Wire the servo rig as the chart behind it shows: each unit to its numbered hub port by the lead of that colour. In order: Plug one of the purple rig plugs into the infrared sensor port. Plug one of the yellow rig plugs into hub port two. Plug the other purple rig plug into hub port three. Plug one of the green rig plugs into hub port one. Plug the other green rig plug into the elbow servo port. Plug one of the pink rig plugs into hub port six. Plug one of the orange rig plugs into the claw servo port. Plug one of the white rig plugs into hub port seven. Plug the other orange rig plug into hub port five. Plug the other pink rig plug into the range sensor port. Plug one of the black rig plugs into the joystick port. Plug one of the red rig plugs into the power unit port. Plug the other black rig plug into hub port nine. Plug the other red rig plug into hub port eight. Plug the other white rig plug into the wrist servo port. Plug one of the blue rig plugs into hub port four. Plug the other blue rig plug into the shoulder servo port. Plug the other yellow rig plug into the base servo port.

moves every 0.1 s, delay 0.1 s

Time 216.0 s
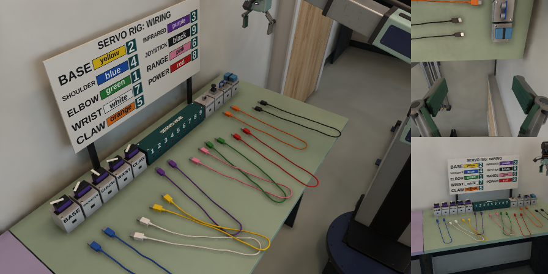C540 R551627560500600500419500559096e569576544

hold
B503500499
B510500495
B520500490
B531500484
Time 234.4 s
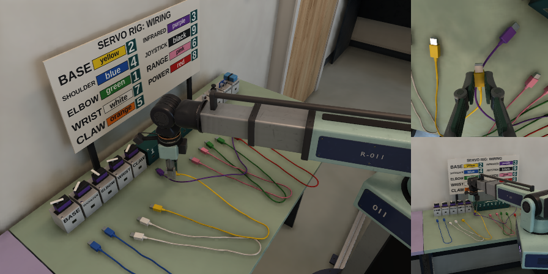C540 R474681424500600500516500599015e498622416

R495500544500521500500
R495503544500521500500
R493511544501521500500
R491519541501520500500
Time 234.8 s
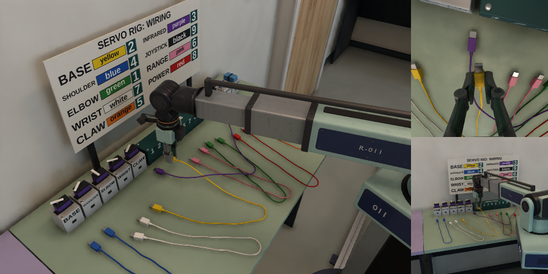C540 R472680440500600499540501591015e495622430

R491526531501515500500
R492527519500510500500
R495520508
hold
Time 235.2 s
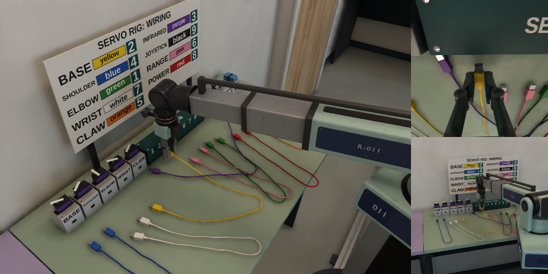C540 R470688452500600500558500582015e491628440

hold
hold
hold
hold
R497500503
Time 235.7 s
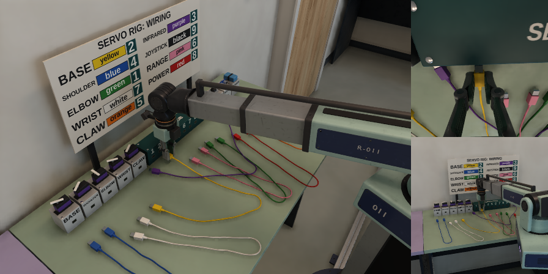C540 R469691452500600500559500581015e491631441

R495500505
R493500507
R492500506
R492500505
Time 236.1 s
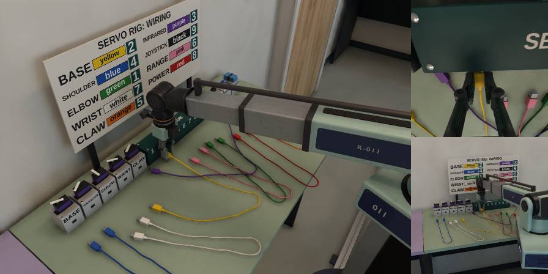C540 R467691454500600500559500581015e489631442

R492500505
R492500506
R491500507
R491500507
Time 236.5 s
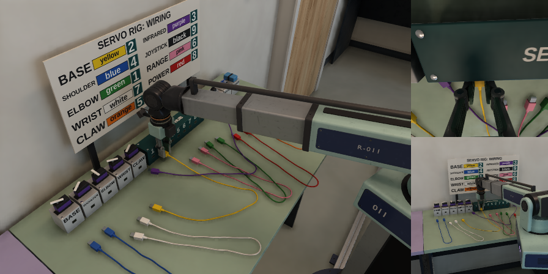C540 R465691456501600500559500581015e486631444

R491500506
hold
hold
R498500501
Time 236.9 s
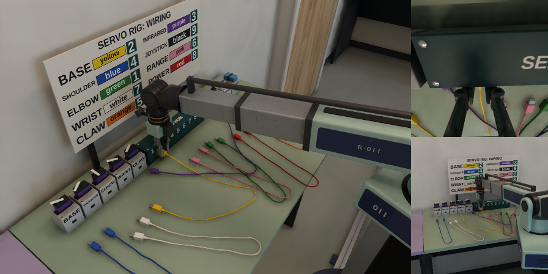C540 R463691457501600499559500581015e484631446

R501500499
R502500499
hold
hold
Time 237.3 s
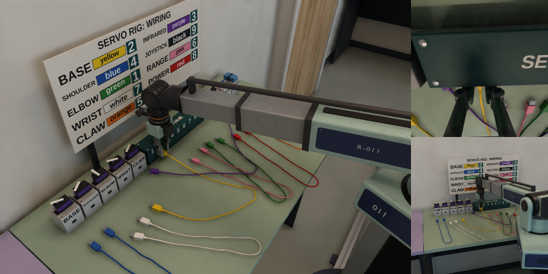C540 R463691457500600500559500581015e485631445

R502500499500500500514
R502500499500500500513
hold
hold
hold
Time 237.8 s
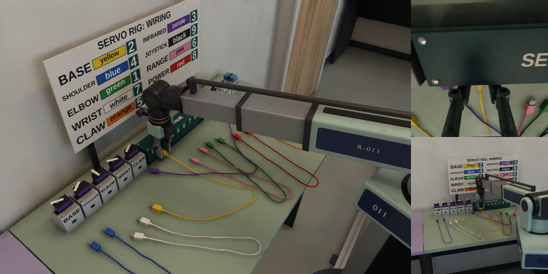C540 R464691456500600500559500581028e486631445

hold
R500494500
R500483499
R498477494500496500500
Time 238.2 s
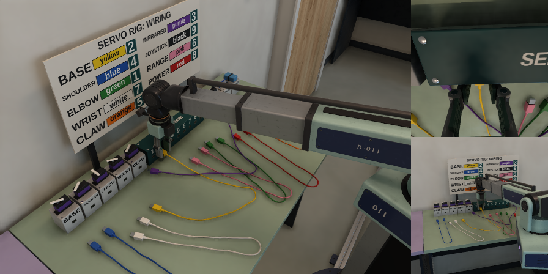C540 R464690456500600500559500581028e486630445

R495479485500490500500
R493487478500484500500
R492494475500481500500
R492498475500480500500
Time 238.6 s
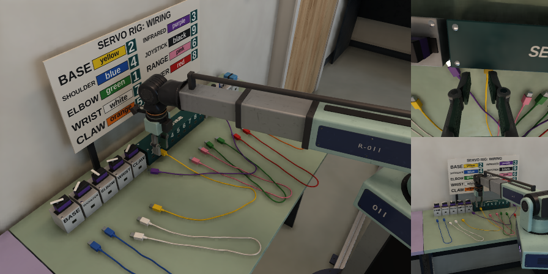C540 R462683451500600500548500588028e485624441

R492500475500481500500
R492501475500481500500
R492501475500482500500
R493501478500486500500
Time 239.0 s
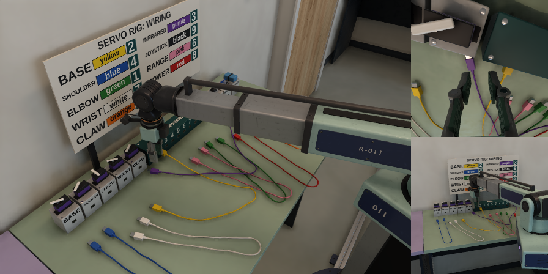C540 R459683442500600500526500597028e483624433

R496501487500492500500
hold
hold
hold
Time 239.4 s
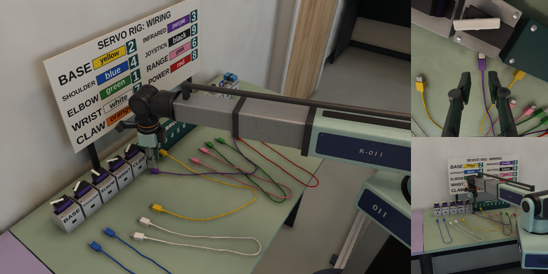C540 R458683438500600500516500599028e481624428

R500508502500500503500
R501518504501500506500
R502526504501500508500
R502528503501500508500
R501524502
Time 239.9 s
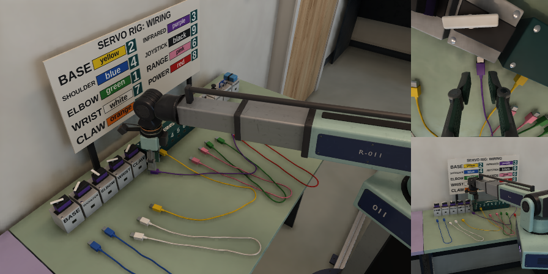C540 R458688439494600501516500599028e484629429

R501519502
R500511501
hold
hold
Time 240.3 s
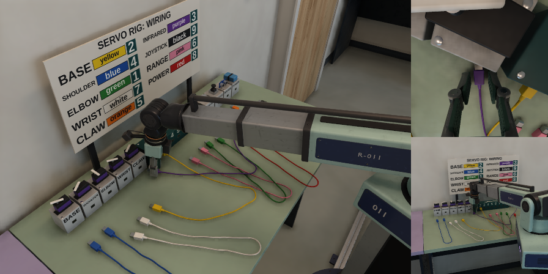C540 R459696439490599501516500599028e487635429

hold
R500500500500500500472
hold
hold
hold
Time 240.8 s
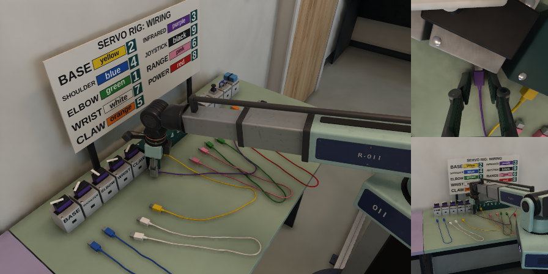C540 R459696439490599501516500599022e487635429

hold
hold
R500498500
R500487500500502500500
R502474502500505500500
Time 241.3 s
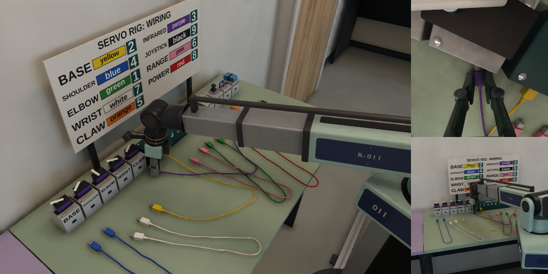C540 R459696439490599501516500599015e487635429

R510466510500511500500
R519467520500516500500
R527478528500520500500
R531489532500521500500
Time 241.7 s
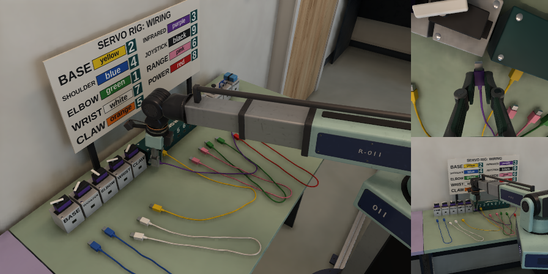C540 R461686442490599502527500596015e490627431

R533501535501522500500
R531508536501521500500
R520517529500516500500
R508523519500511500500
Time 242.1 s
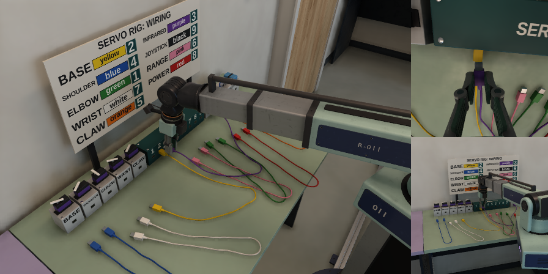C540 R472684454491599505551500586015e499625439

R500519509
hold
hold
hold
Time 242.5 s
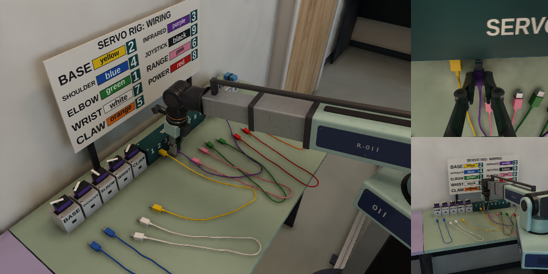C540 R474691459491599506559500581015e501631443

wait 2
R497500502
R494500504
R492501505
R492500505
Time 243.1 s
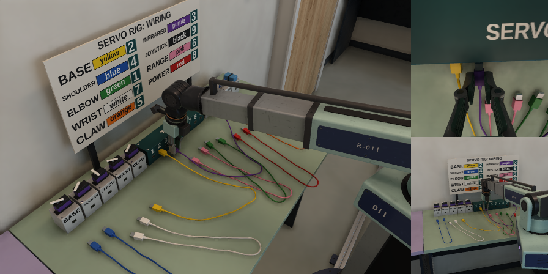C540 R473691460491599506559500581015e500631444

R493500505
R492500506
R492500506
R491500506
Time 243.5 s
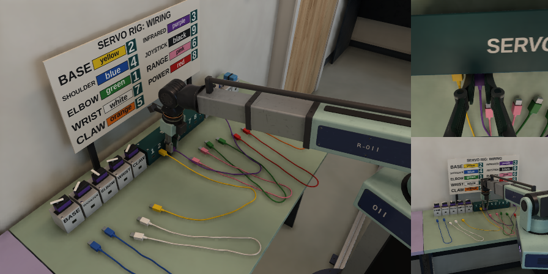C540 R471691462492599506559500581015e497631445

R491500506
R491500506
R492500506
hold
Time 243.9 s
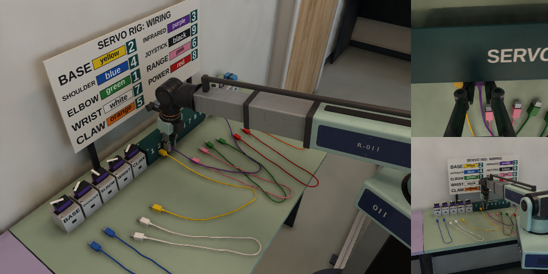C540 R469691463492600505559500581015e495631447

R498500501
R501500499
R502500499
R502500499
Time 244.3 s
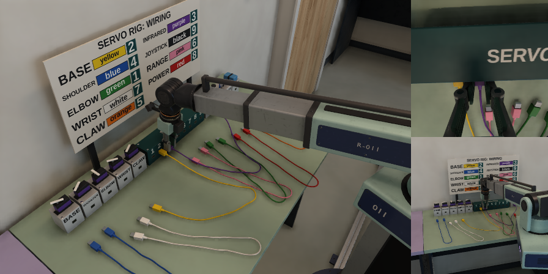C540 R469691463492599506559500581015e495631447

hold
hold
R502500499500500499514
R502500499500500499508
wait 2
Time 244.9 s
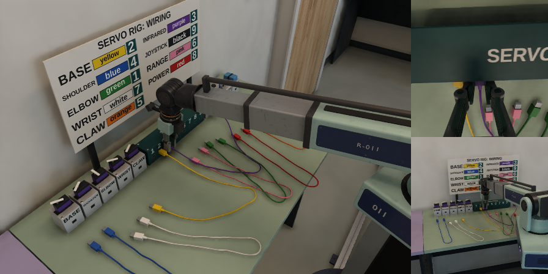C540 R469691463491599506559500581015e495631447

hold
hold
R500494500
R500483500
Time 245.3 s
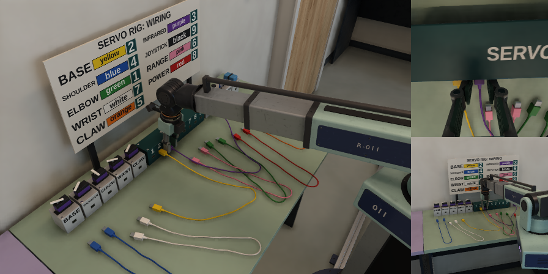C540 R469691463492599506559500581023e495631447

R509476503499502500500
R525477509498506499500
R541485514497510498500
R551494517497512496500
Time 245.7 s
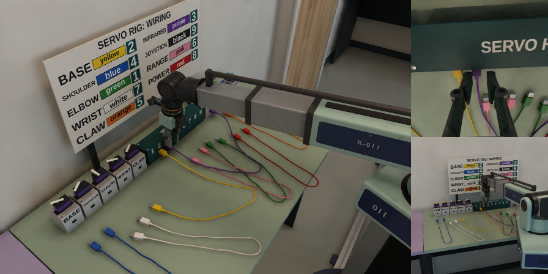C540 R472684464492600506561500579023e498625448

R553500517497513496500
R554502518497513496500
R550502517497511497500
R543502514497509497500
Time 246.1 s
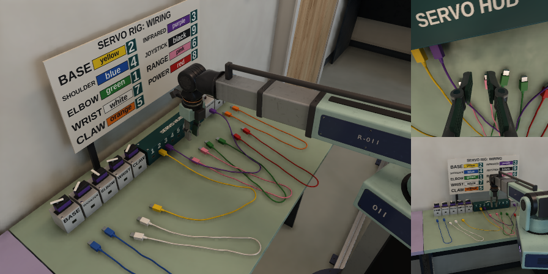C540 R491683470497600503572500569023e512624454

R529502510498506498500
R516501506
hold
hold
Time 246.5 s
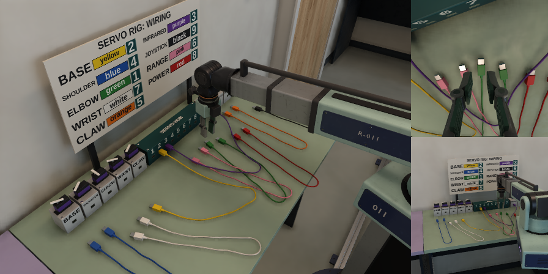C540 R503683474499600500578501562023e522624458

hold
R502509497
R504518494
R505527493
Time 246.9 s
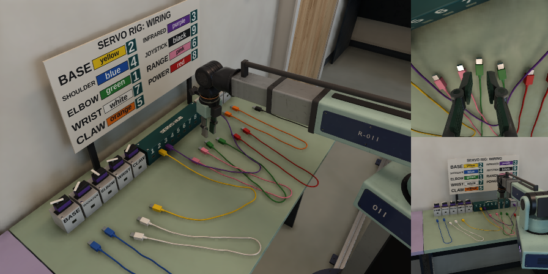C540 R503685474500600500578500562023e522624458

R504528494
R503526496
R501520498
R500512500
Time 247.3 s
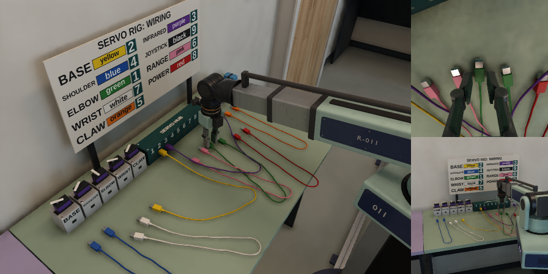C540 R505694472500600500578500562023e524632456

R500505500
hold
hold
hold
R500500500500500500477
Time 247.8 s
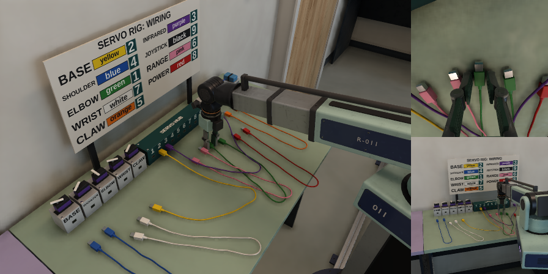C540 R505696472500600500578500562023e524635456

hold
hold
hold
hold
hold
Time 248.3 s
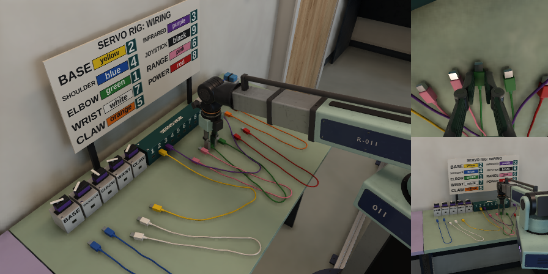C540 R505696472500600500578500562015e524635456

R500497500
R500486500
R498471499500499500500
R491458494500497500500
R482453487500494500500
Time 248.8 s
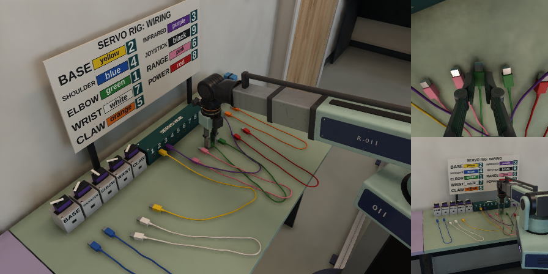C540 R505692472500600500578500563015e524631456

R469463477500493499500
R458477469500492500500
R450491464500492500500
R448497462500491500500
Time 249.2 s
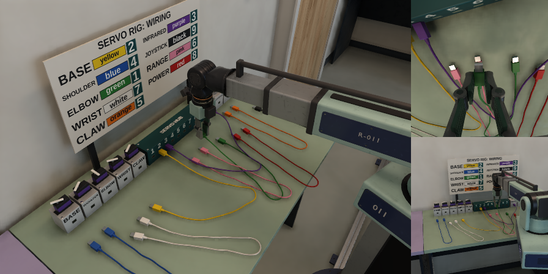C540 R495679465500600500573500568016e516620450

R447501462499491500500
R448504463499491500500
R451514468499492501500
R457526475500493501500
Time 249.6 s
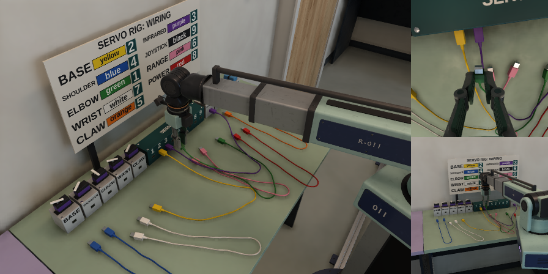C540 R477678452501600500565500576015e498620440

R469534486500495501500
R481533495500497500500
R492523501
hold
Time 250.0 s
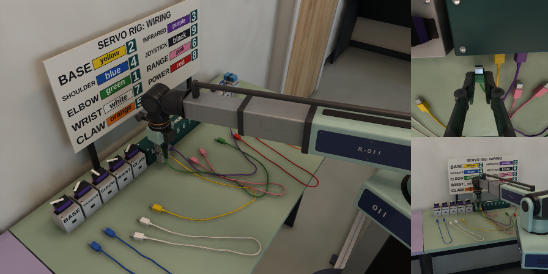C540 R465688445500600500560500580015e487629434

hold
hold
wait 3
R496500503
R492501505
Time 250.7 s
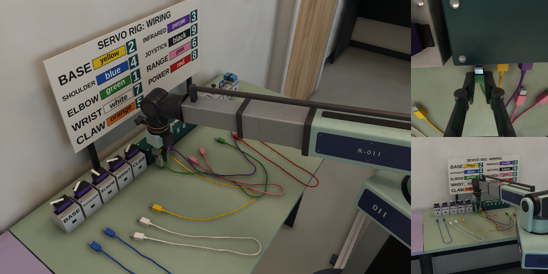C540 R464691446500600500559500580015e486631435

R490501507
R490500507
R492500507
R492500506
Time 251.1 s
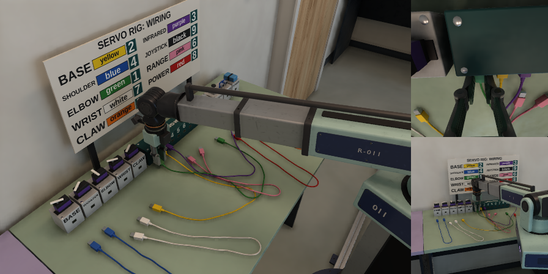C540 R462691447500600500559500580015e483631437

R493500505
R493500505
hold
R496499503
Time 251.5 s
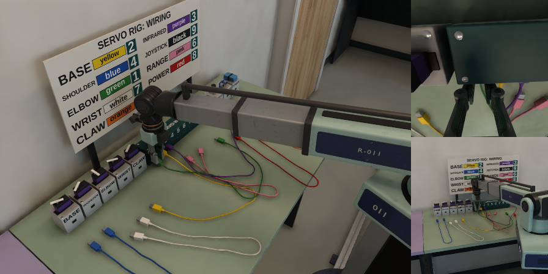C540 R460691449501600499559500580015e481631439

hold
hold
R502500498
R507500494501499502500
